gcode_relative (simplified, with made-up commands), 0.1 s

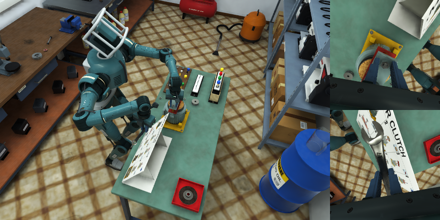R 430 -346 1101, 0 0 -100, 98 -20 0, 17. L 507 -32 1000, 0 1 -100, -97 -24 0, 26. Base. Camera 737 -1047 2150, -18 63 -76, 95 32 4

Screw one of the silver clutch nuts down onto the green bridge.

T1 G91 G1 X0.0 Y0.0 Z0.0 A0.0 B0.0 C0.0 S0.0
T2 G91 G1 X0.0 Y0.0 Z0.0 A0.0 B0.0 C12.5 S26.1
